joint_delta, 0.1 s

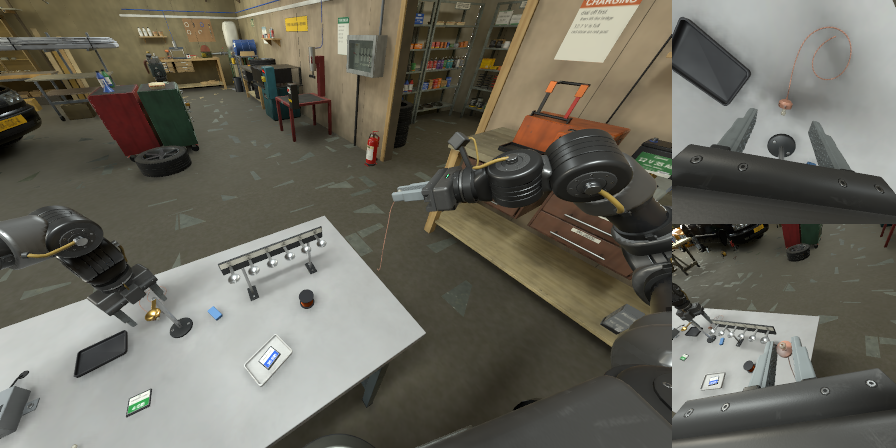R joints 61 69 -31 133 -62 -7 109, 520 -282 341, 69 56 -47, 63 -78 0, 21. L joints 96 43 -114 83 -70 7 0, 564 388 61, 0 0 -100, 75 -66 0, 70. Torso joints 779. Base. Camera 132 -22 625, 74 -20 -65, -26 -97 0

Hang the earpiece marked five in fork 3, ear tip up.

R500500500500500500500497 L477496499487517490500500 B500500500
